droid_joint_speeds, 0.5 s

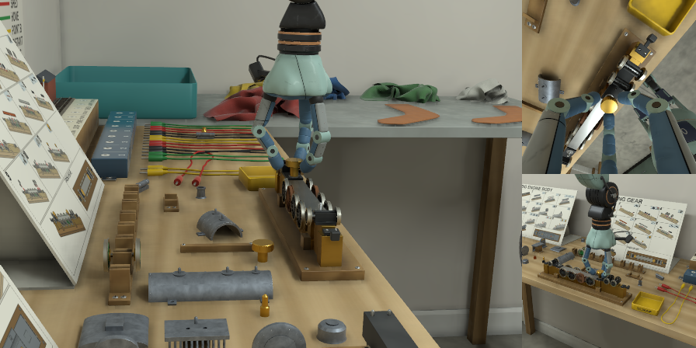R joints -3 16 118 -1 38 167, 404 23 81, 0 0 -100, -96 -28 0, 31, tips 0 -23 147, 20 11 146, -20 12 147. Torso joints 272. Base. Camera 340 1053 304, 10 -97 -23, -99 -11 3

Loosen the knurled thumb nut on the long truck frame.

[0.00, 0.00, 0.00, 0.00, 0.00, -0.66, 0.95, 0.000, 0.009, -0.002, -0.007, -0.003, 0.000, 0.009, -0.007, 0.000, 0.000, 0.000, 0.000, 0.000]
